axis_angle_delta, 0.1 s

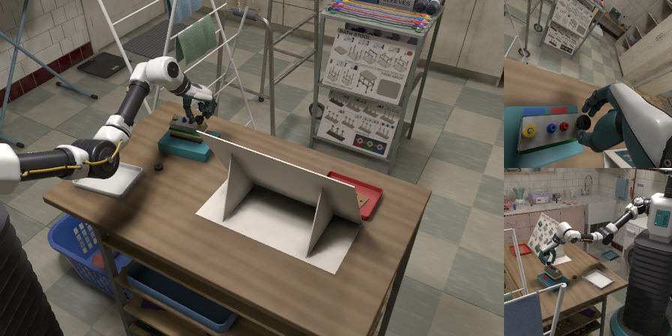R 616 -505 134, -1 0 -100, 65 -76 -1, 30, tips 14 24 124, 23 69 125, 6 70 125, -10 42 60, -22 40 55. Base. Camera -612 -786 993, 76 7 -65, 9 -100 -1

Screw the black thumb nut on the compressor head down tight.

position: 0.0 0.0 0.0; rotation: 0.02 -0.02 1.00 28.0; gripper: 3.2; thumb: 0.1 -0.1 0.0; index: 0.0 0.2 0.0; middle: 0.0 0.1 0.0; ring: 0.0 -0.2 0.4; little: 0.0 0.0 0.2
